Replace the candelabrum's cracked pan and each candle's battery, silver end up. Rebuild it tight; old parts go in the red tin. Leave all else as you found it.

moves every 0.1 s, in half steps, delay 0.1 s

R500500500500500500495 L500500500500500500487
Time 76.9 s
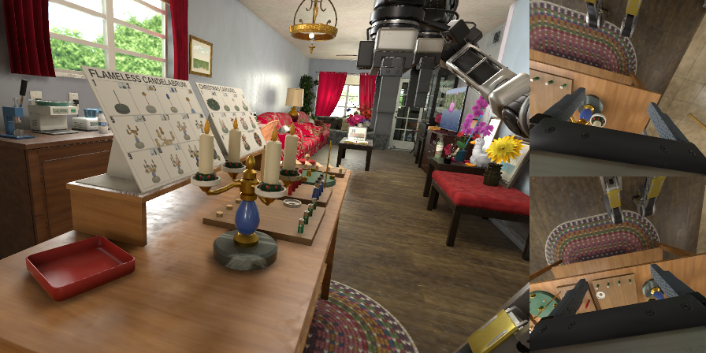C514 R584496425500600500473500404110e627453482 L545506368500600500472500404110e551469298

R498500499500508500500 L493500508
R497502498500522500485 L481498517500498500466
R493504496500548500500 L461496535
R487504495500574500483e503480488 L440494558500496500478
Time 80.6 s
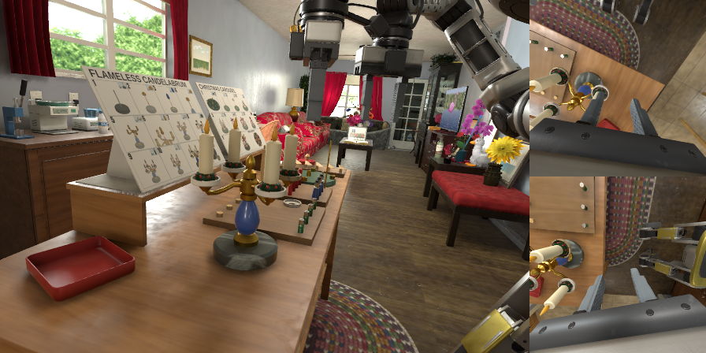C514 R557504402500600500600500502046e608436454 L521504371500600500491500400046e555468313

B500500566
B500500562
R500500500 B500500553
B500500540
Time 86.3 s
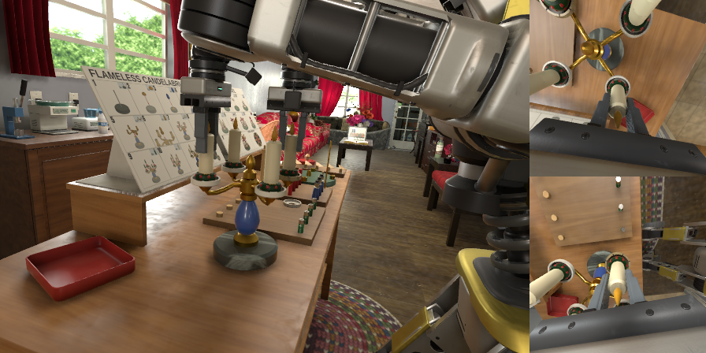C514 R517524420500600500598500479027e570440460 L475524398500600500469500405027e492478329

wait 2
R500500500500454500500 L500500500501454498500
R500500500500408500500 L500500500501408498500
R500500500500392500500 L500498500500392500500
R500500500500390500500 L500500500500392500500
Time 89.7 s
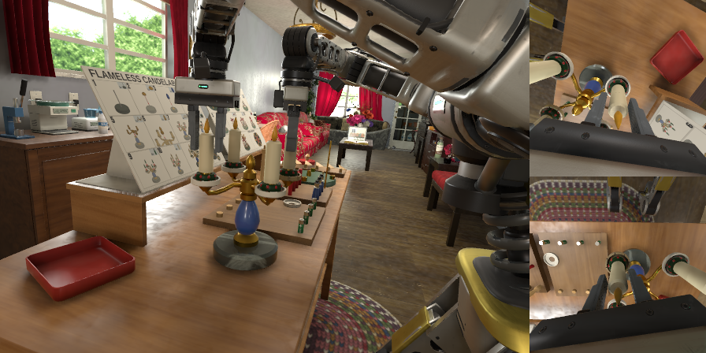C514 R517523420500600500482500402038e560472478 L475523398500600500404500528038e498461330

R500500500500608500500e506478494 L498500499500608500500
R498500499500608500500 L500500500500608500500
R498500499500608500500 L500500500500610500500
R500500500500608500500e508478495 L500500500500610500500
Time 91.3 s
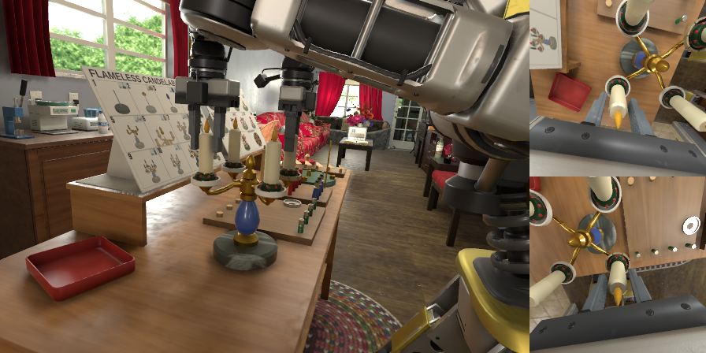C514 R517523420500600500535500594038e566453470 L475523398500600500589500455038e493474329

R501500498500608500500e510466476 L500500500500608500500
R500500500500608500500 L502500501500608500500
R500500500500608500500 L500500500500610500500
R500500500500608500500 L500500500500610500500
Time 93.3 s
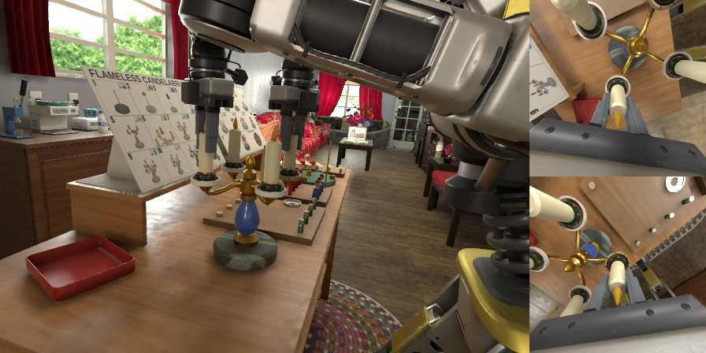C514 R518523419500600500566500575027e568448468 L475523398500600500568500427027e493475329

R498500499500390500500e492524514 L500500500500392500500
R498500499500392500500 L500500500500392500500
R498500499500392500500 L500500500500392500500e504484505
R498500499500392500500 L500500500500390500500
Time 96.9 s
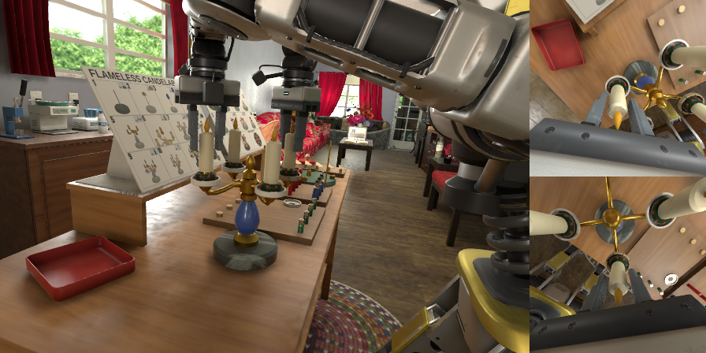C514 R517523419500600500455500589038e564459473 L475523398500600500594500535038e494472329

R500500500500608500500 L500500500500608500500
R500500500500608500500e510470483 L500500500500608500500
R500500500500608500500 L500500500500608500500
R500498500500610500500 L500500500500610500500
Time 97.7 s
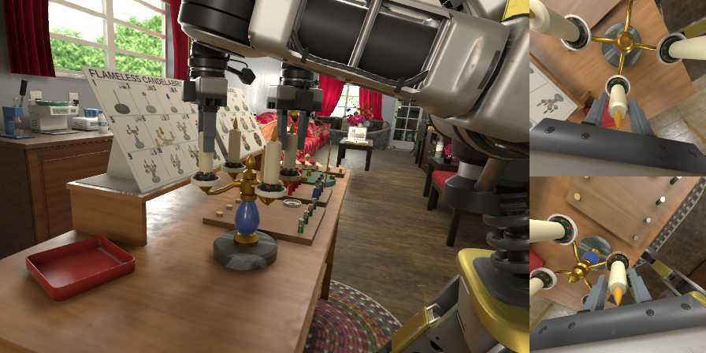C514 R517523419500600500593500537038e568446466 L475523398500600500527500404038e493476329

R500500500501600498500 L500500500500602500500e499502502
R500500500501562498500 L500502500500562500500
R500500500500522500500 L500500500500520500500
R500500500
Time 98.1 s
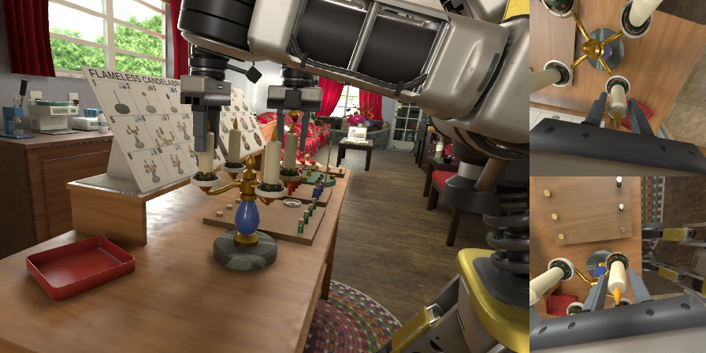C514 R517523419500600500598500479038e570441461 L475523398500600500469500405038e492477329

R500500500500500500462 L500500500500500500462
hold
hold
hold
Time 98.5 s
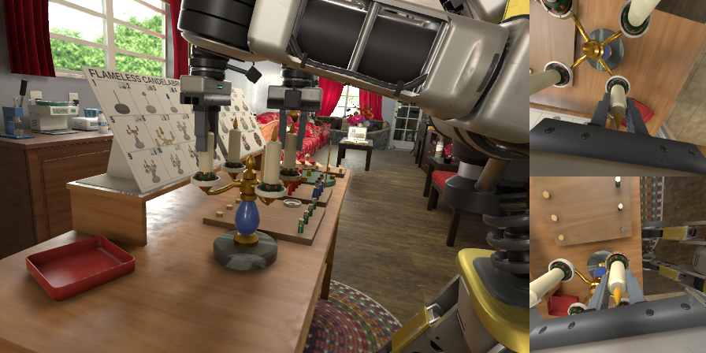C514 R517523419500600500598500478027e570441460 L475523398500600500469500405027e492477329

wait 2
R500500500500452500500 L500500500500454500500
R500500500500406500500 L500500500500408500500
R500500500500392500500 L500500500500392500500
R500500500500392500500 L500500500500392500500
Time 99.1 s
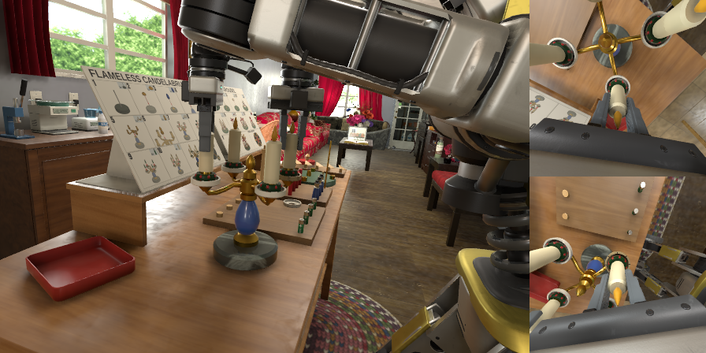C514 R517523419500600500597500524027e569444464 L475523398500600500513500401027e492477329

R500500500500392500500e492526521 L500500500500392500500
R500500500500392500500 L500500500500390500500
R498500499500392500500 L500500500500390500500e504484500
R498500499500392500500 L500500500500392500500
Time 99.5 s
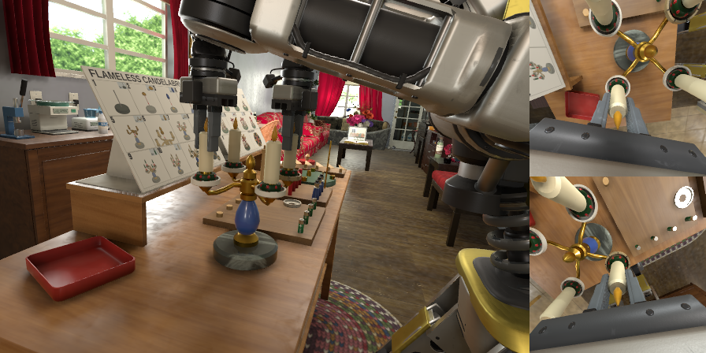C514 R518523419500600500557500582027e567450469 L475523398500600500576500435027e493475329

R498500499500392500500 L500500500500392500500
R498500499500390500500e494524515 L500500500500392500500
R498500499500390500500 L500500500500392500500
R498500499500392500500 L500500500500390500500
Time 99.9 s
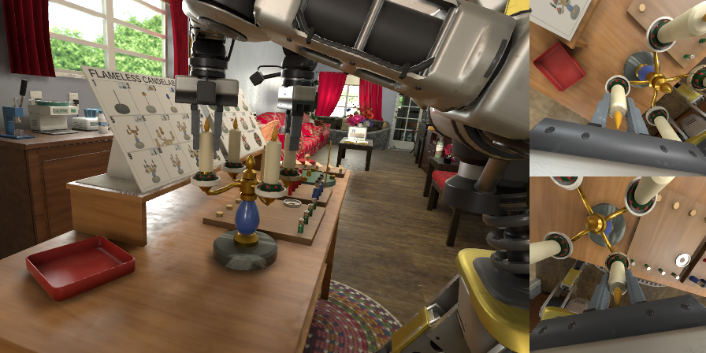C514 R518523420500600500468500595027e565457472 L475523398500600500598500522027e494472329

R499500497498392499500e492522509 L500500500500390500500
R499500497500392500500 L500500500500392500500
R499500497500392500500 L500500500500392500500
R499500497498390499500e494520506 L500500500500390500500e508482502
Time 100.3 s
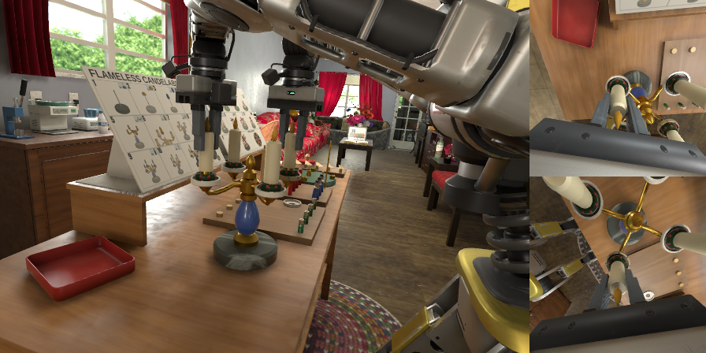C514 R518523420500600500413500550027e563462475 L475523398500600500558500581027e494470329

R499500497498390499500 L500500500500390500500
R499500497500392500500 L500500500500392500500
R499500497500392500500 L500500500500392500500
R499500497500390500500e493516503 L500500500500392500500
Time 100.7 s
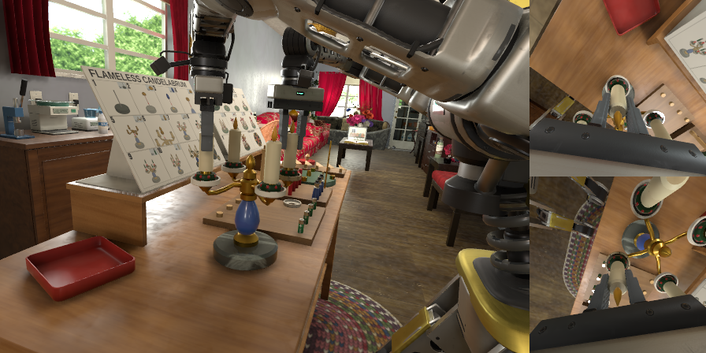C514 R517523420500600500405500469027e562467476 L475523398500600500479500598027e496467329

R501500498500390500500 L500500500500392500500
R501500498500392500500 L500500500500390500500
R501500498500392500500 L500500500500390500500
R501500498500398500511e496512502 L500500500500400500511
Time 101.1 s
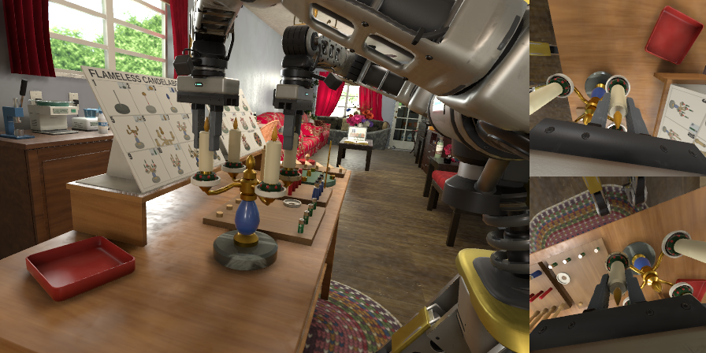C514 R517523420500600500459500409027e561471477 L475523398500600500414500550027e497463330

R501500498500436500500 L500500500500438500500
L500500500500478500500
hold
R500500500500508500500 L500500500500508500500
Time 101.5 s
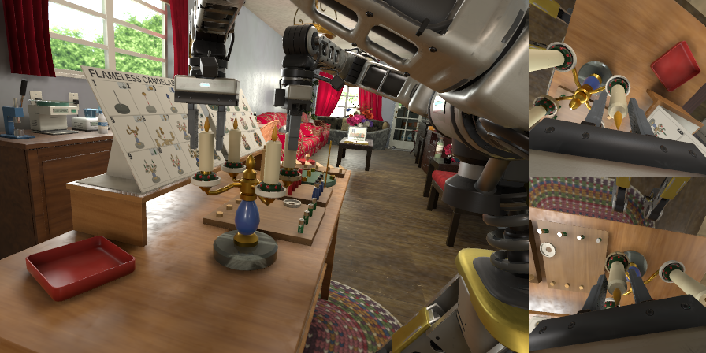C514 R517523419500600500507500400038e560473478 L475523398500600500400500504038e498461330

R500500500500546500500 L500500500500546500500
R500500500500588500500 L500500500500588500500
R500500500500606500500e505480496 L498500499500606500500e495512497
R500500500500608500500 L498500499500608500500
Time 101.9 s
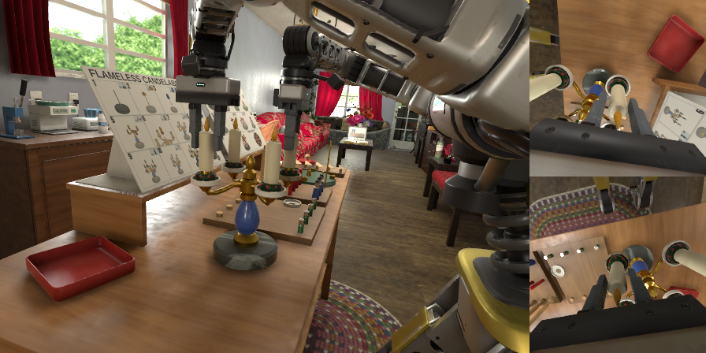C514 R517523419500600500472500404038e560472477 L475523398500600500407500538038e498463330

R500500500500608500500 L500500500500608500500
R500500500500608500500e506478494 L500502500500608500500
R500500500500610500500 L500500500500610500500
R500500500500610500500 L502500501502610501500
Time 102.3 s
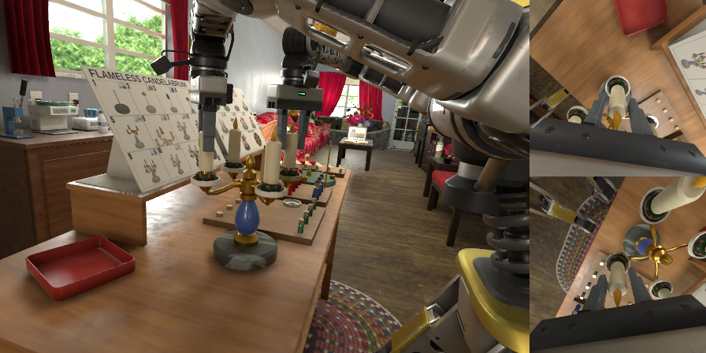C514 R517523419500600500411500455038e562467476 L475523398500600500465500594038e496466329

R500500500500608500500e509478496 L500500500502608501500
R500500500499608502500 L500502500500608500500
R500500500500608500500 L500500500500608500500
R500500500500608500500e508476491 L500500500500610500500
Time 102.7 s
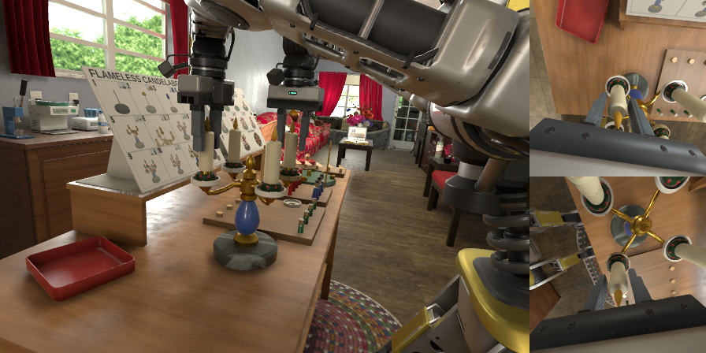C514 R518523419500600500411500546038e563463475 L475523398500600500555500584038e495470329

R498498499500610500500 L500500500500610500500
R500498500500610500500 L500500500500608500500
R500500500500608500500e509474489 L500500500500608500500e498504499
R500502500500608500500 L500500500500608500500
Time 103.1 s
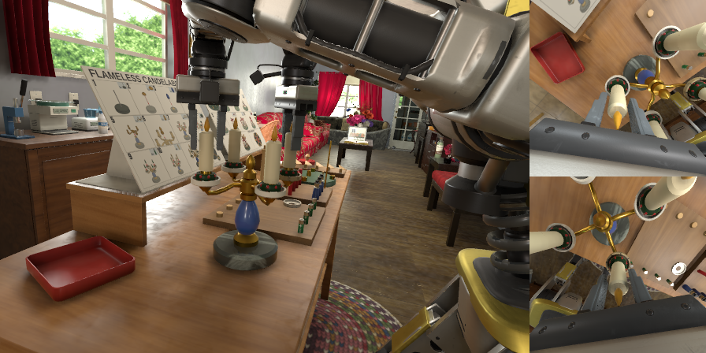C514 R517522419500600500465500594038e564458473 L475523398500600500597500526038e494473329

R500500500500608500500 L500498500500608500500
R500500500500608500500e510470483 L500500500500610500500
R500500500500608500500 L500502500500610500500
R500498500500608500500 L500500500500608500500
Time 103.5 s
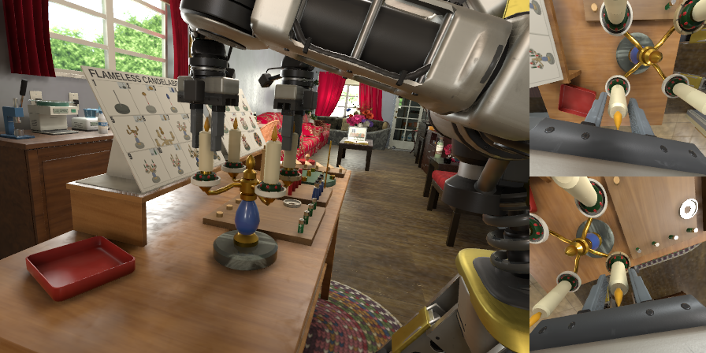C514 R517523419500600500554500584038e566452470 L475523398500600500578500437038e493474329

R502500501500610500500 L500500500500608500500
R500500500500610500500e511468474 L500500500500608500500
R500500500500608500500 L500500500500608500500
R500500500500600500500 L500500500500602500500
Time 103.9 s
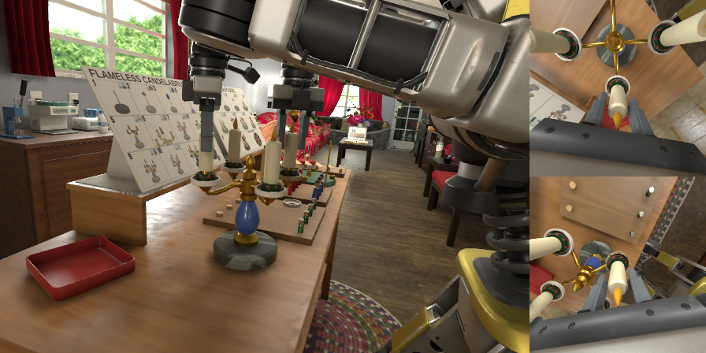C514 R517523419500600500599500517038e569445465 L475523398500600500507500400038e493477329

R500500500500562500500 L500502500500564500500
R500500500500522500500
hold
R500500500500498500462 L500500500500500500462
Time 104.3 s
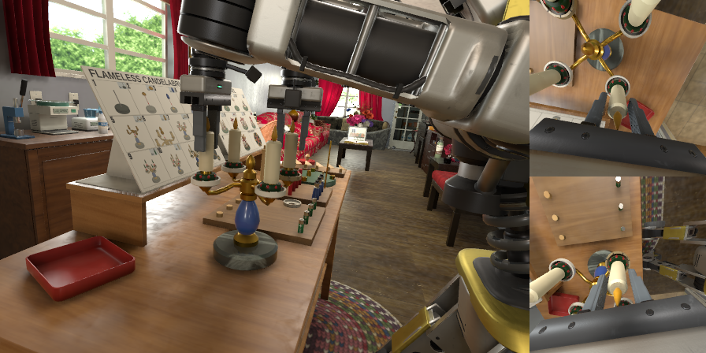C514 R517523419500600500598500478038e570441461 L475523398500600500469500405038e492478329

hold
hold
hold
R500500500500492500500 L500498500500492500500
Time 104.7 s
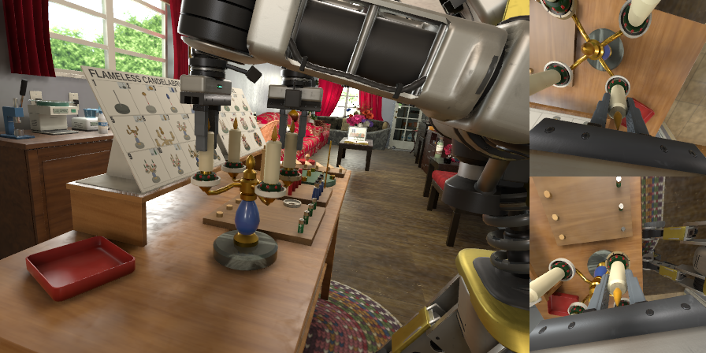C514 R517523419500600500598500479027e570441461 L475523398500600500468500405027e492478329

R500500500500454500500 L500498500500454500500
R500500500500414500500 L500498500500412500500e503486499
R500498500500396500500 L500498500500394500500
R500500500500392500500 L500500500500392500500
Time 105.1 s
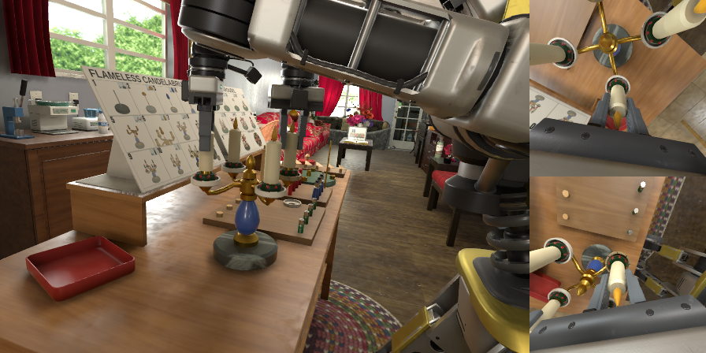C514 R517523419500600500597500523027e569444464 L475523398500600500513500401027e493477329

R500500500500390500500e491526518 L500500500500392500500
R500500500500392500500 L500500500500392500500
R498500499500392500500 L500500500500392500500
R498500499500392500500 L500500500500390500500
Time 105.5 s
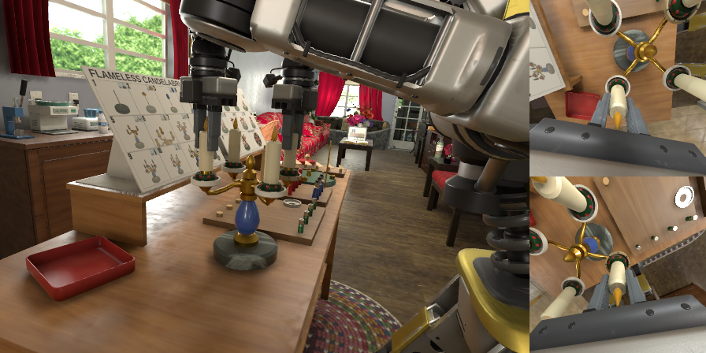C514 R518523419500600500549500587027e567451469 L475523398500600500582500442027e493475329

R498500499500392500500 L500500500500390500500
R498500499500390500500e493522512 L500500500500392500500e504484500
R498500499500390500500 L500500500500392500500
R498500499500392500500 L500500500500390500500
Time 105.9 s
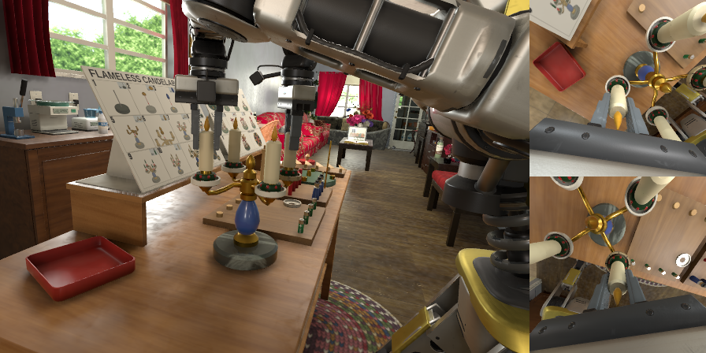C514 R518523420500600500468500595027e565457473 L475523398500600500598500522027e494473329

R498500499500392500500 L500500500500392500500
R499500497499392502500e493520508 L500500500500392500500
R499500497499390502500 L500500500500390500500
R499500497500390500500 L500500500500390500500
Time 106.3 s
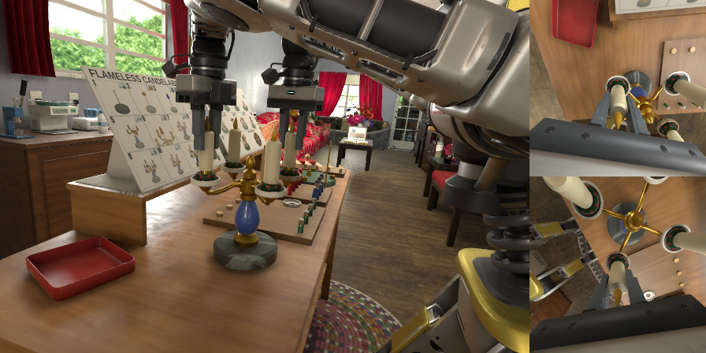C514 R518523420500600500409500540027e563462475 L475522398500600500550500587027e494470329

R499500497500392500500e494518506 L500500500500392500500
R499500497499392502500 L500500500500392500500e508482502
R499500497500390500500 L500500500500392500500
R499500497500390500500 L500500500500392500500
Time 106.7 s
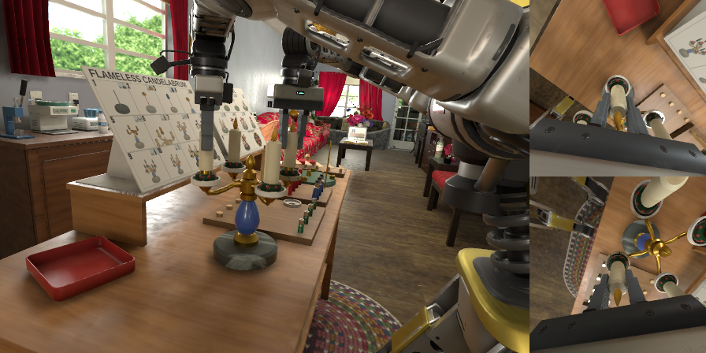C514 R517522420500600500405500469027e562467476 L475522398500600500479500598027e496467329

R499498497498392499500e495516504 L500498500500390500500
R501498498498392499500 L500498500500390500500
R501498498500390500500 L500496500500392500500
R501498498500398500500 L500498500500400500500
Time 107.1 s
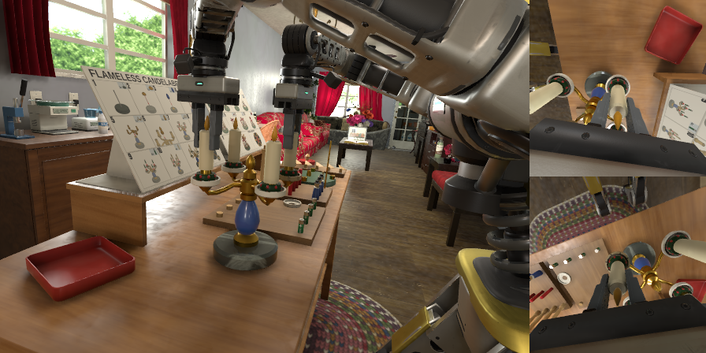C514 R517522420500600500468500405027e560471477 L475522398500600500409500541027e497463330

R501496498500438500500e499504502 L500496500500438500500
R500494500498478499500 L500494500500478500500
R500496500
hold
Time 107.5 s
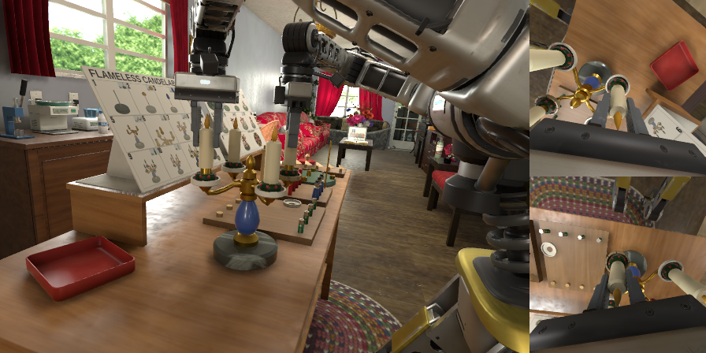C514 R517521419500600500507500400027e560473477 L475521398500600500400500504027e498461330

hold
R500486500 L500486500
R500470500 L500470500
R501452498 L501450498
R502440501 L499438497
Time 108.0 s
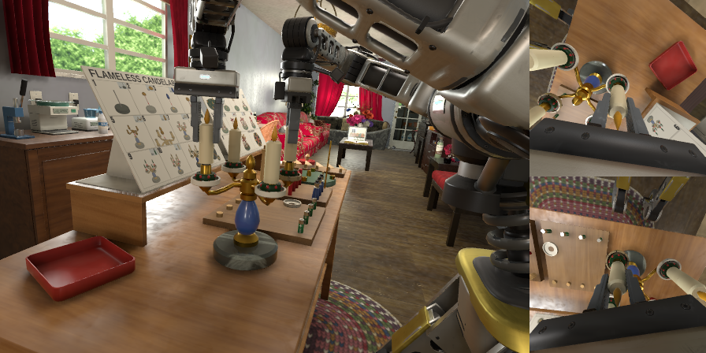C514 R517519419500600500507500400027e560471477 L475519398500600500400500504027e499460330

R497446510500504500500 L495442492500504500500
R490468520500508500500 L491462483500508500500
R482514538500512500500 L479506462500516500500
R474556555502516501500 L470550445500526500500
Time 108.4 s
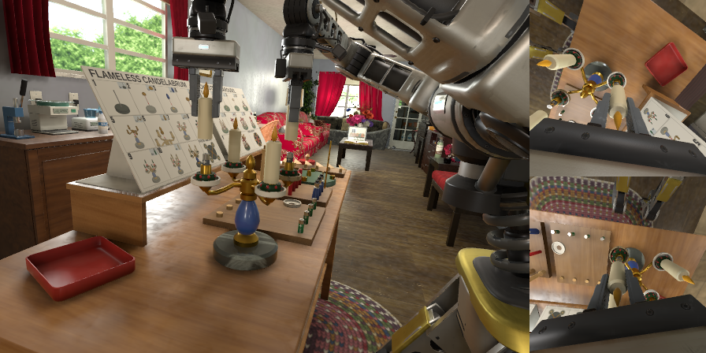C514 R517507421500600500504500400027e561467476 L474506396500600500400500507027e501456329

R470576562502520501500e517536526 L472574449499530497500e482528452
R470578562500520500500e518534525 L480580460498530499500
R472578563500520500500 L484584467500530500500
R472576563502520501500 L485590470500532500500
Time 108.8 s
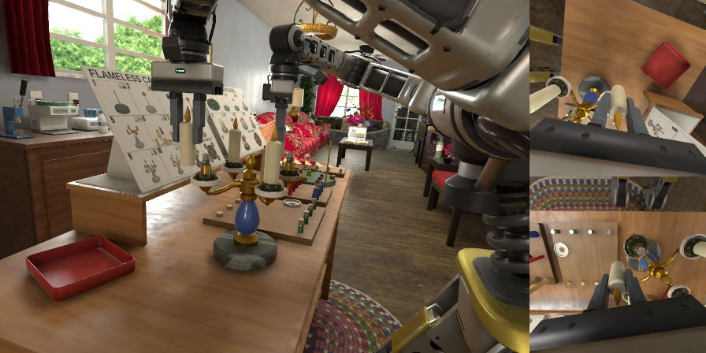C514 R511522434500600500490500401027e564475482 L468520386500600500404500528027e497462320

R471576560501520503500 L484596472500534500500
R473576561499520502500 L487598476500532500500
R473578561500520500500 L487598476500532500500
R472578558502520501500 L488596477502530501500
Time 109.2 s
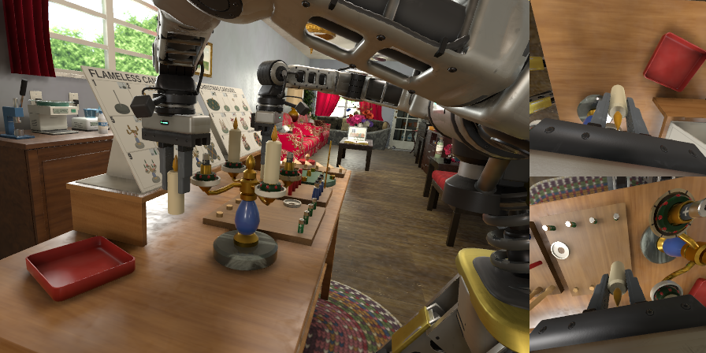C514 R505539448500600500475500403027e567484485 L465541380501600500414501551027e493472315

R480578546502514501500 L492592482502522501500
R487578530500508500500 L495586488500514500500
R494572515e497522498 L497574493
R498560503e494518499 L498562499
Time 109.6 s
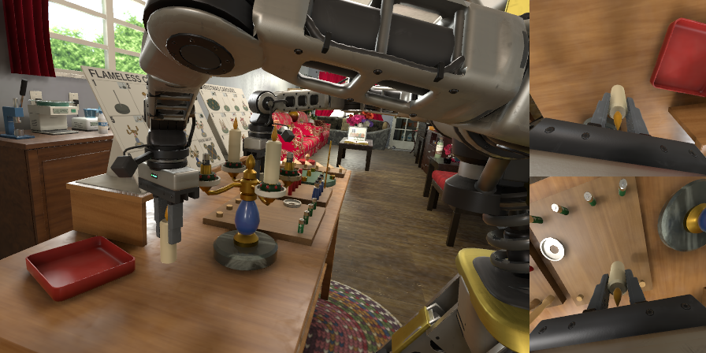C514 R500554458500600500465500407027e566492485 L463560376501600500424500565027e491482314

R499542497501500503500 L500544500
R501530498 L500528500
R502516501 L502514501
hold
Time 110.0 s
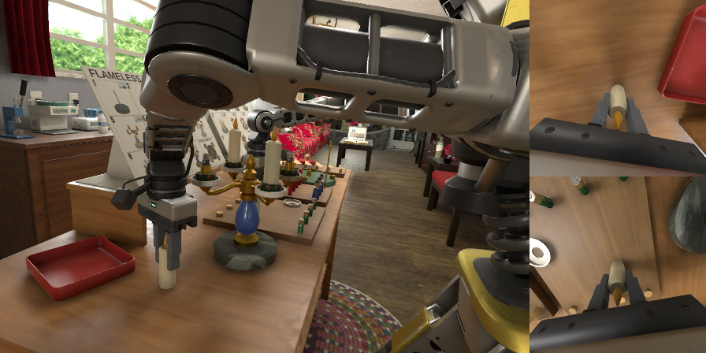C514 R500567459499600500464500407027e565496485 L463573375501600500425500566027e490488315

hold
hold
L500500500500500500500
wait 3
R500500500500500500511 L500500500500500500511
hold
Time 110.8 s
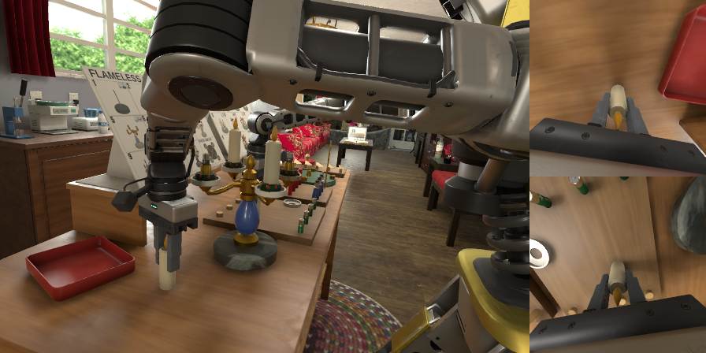C514 R500568459499600500464500407027e565496485 L463573376500600500425500566027e490488316

hold
hold
R500494500 L500496500
R500482500 L500484500
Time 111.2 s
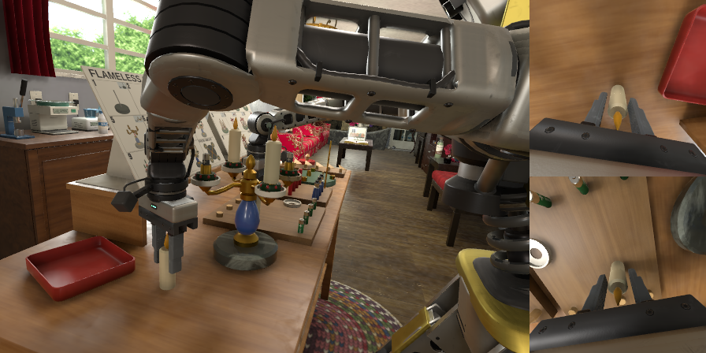C514 R500568459499600500464500407038e565496485 L463573375500600500425500566038e490488316

R498462499 L500464500
R500436500 L500438500
R500416500 L500416500
R500404500 L502404501
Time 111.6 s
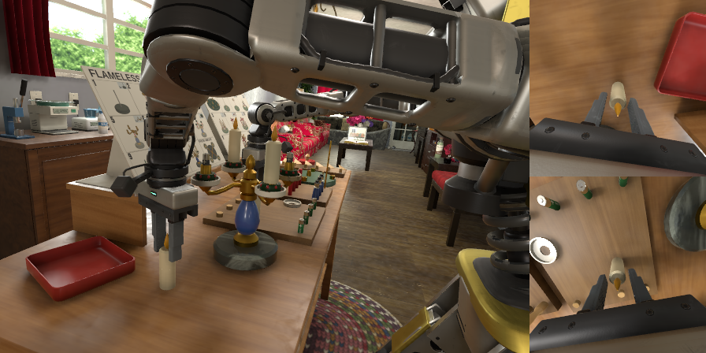C514 R500559459499600500464500407038e566492485 L463565375500600500425500566038e490484314

R504412505501504498504 L502400508500504500511
R514440515501514498500 L507404523497512505500
R522472525498524499509 L515412541494520510518
R528502528498530499500 L519418553494526515500
